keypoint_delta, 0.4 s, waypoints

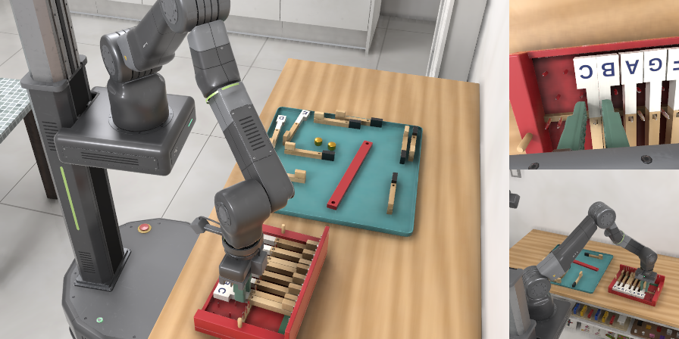R -29 915 751, 0 100 0, 35 0 94, 17. Base. Camera 965, 0 63 78, 100 1 0

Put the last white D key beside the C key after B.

R500476502500500500500500500 B500500500
